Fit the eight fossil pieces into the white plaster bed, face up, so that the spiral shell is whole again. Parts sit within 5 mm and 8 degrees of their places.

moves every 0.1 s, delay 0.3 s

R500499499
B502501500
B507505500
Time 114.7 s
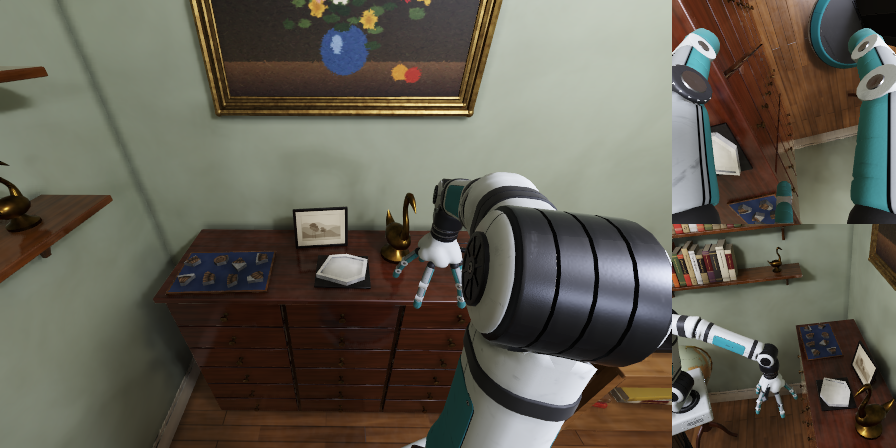C534 R562632379500600500404500471158t500410647i585472647m553573647r447573647l415472647e537536286

R500500500 B514509500
B521514500
B527518501
B532522501
B538525501
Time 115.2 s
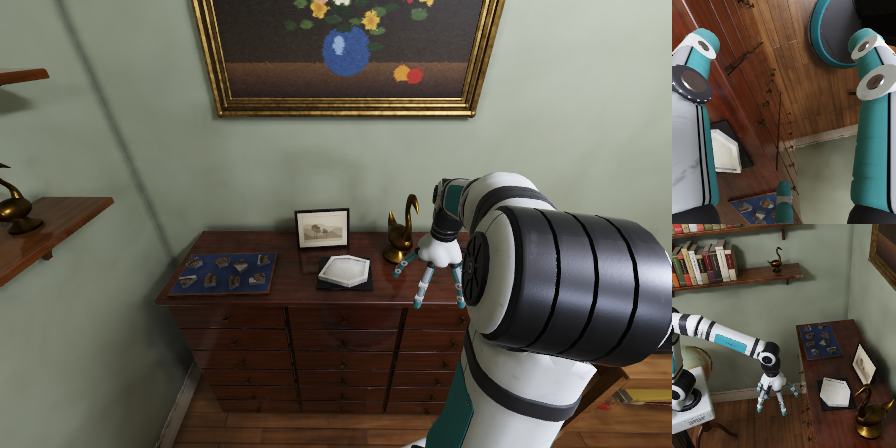C534 R562632379500600500404500471158t500410647i585472647m553573647r447573647l415472647e537536286

B542529501
B546531501
B549532501
B550533501
B551535500
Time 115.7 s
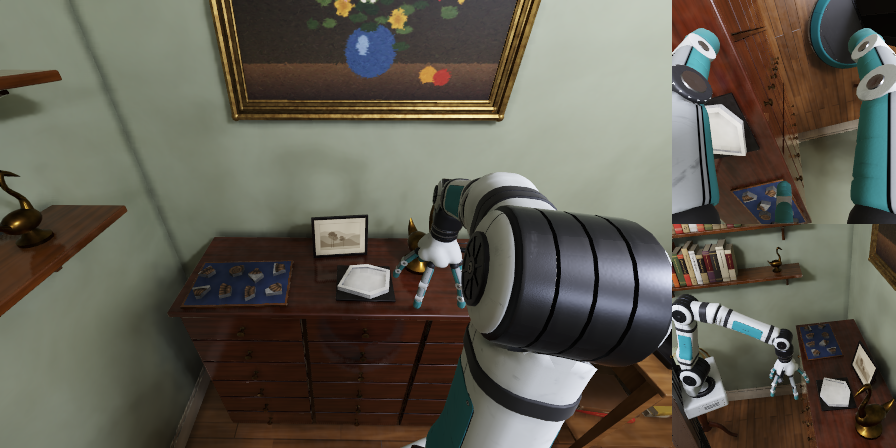C534 R562633379500600500404500471158t500410647i585472647m553573647r447573647l415472647e539536285

B551535500
B550534501
B549532501
B546530501
B542528501
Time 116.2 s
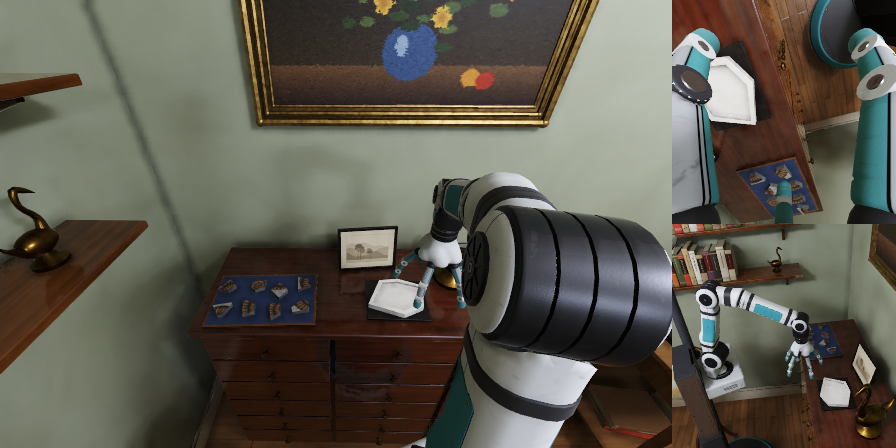C534 R562632379500600500404500471158t500410647i585472647m553573647r447573647l415472647e540536284

B537525501
B532522501
B526518500
B520514500
B514509500
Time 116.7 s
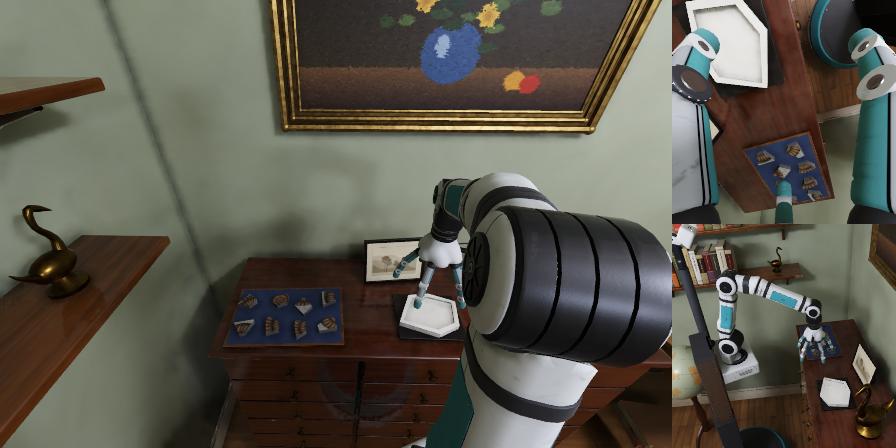C534 R563633379500600500404500471158t500410647i585472647m553573647r447573647l415472647e539536284

B507504500
hold
hold
hold
hold
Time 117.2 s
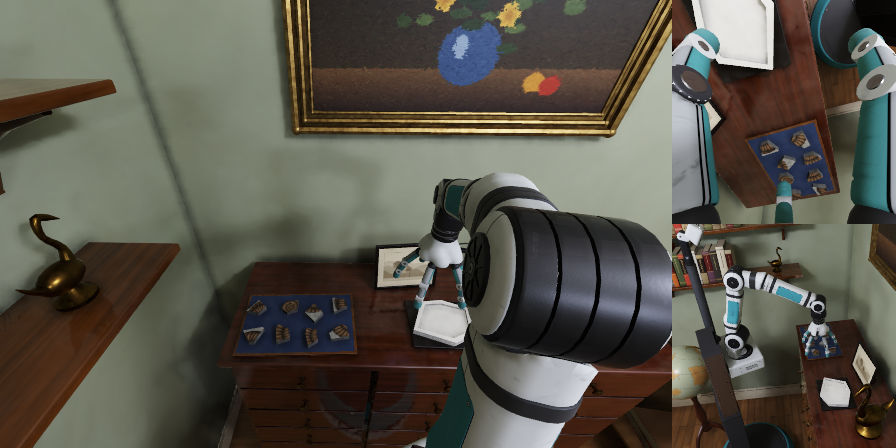C534 R563632379500600500404500471158t500410647i585472647m553573647r447573647l415472647e538536285

hold
hold
hold
hold
Ri502499499l498499499
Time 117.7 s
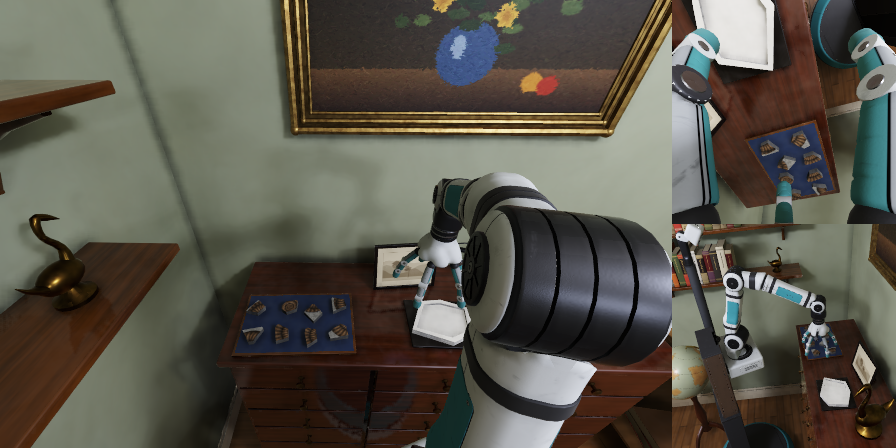C534 R562632379500600500404500471158t500410647i585472647m553573647r447573647l415472647e537536286

Ri510497495l490497495
Ri519494489l481494489
Ri518494489l482494489
Ri516495489l484495489
Ri512496491l488496491
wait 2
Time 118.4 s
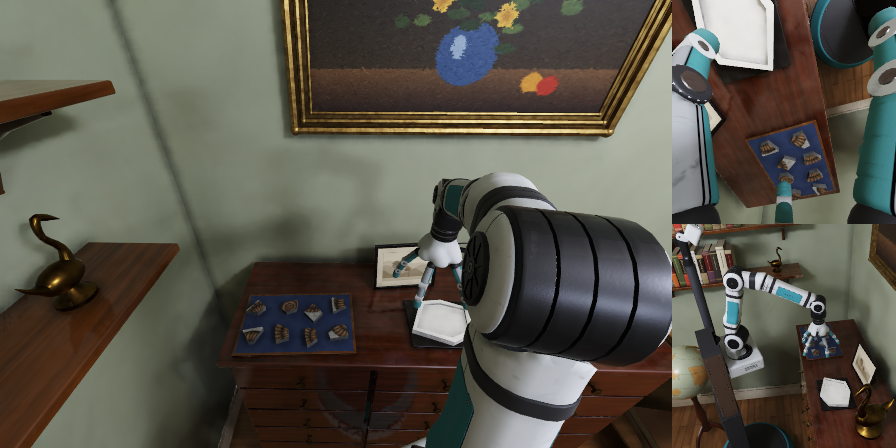C534 R562632379500600500404500471158t500410647i601467638m553573647r447573647l399467638e537536287

R500500499
R496501500500502500500t500504500m498497500r502497500
R491503502500504500500t500507500m496494500r504494500
R482507504500508500500t500510500m494492500r506492500
R473510505500512500500t500510500m494492500r506492500
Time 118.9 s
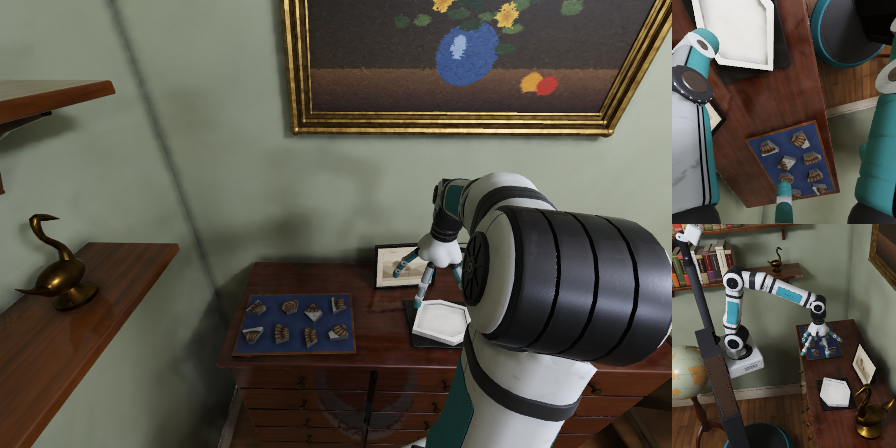C534 R562633379500600500404500471158t500410647i613463629m553573647r447573647l387463629e537536287

R466512506500515500500t500509500m494492500r506492500
R462514508500517500500t500507500m494492500r506492500
R460515508500517501500t500505500m494491500r506491500
R461515508501517501500t500505500m494491500r506491500
R461515508501517500500t500506500m494491500r506491500
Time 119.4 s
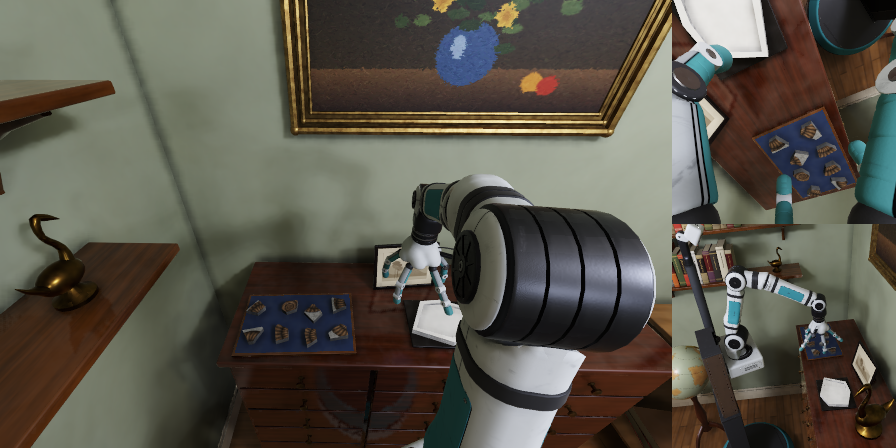C534 R550637382501600500401500489136t500424647i613463629m545562647r455562647l387463629e536537289

R461515508500517500500t500507500m493491500r507491500
R461514508500518501500t500508500m493491500r507491500
R461514508501518501500t500508500m493491500r507491500
R461515508501517501500t500508500m493491500r507491500
R461515508500517501500t500508500m493491500r507491500
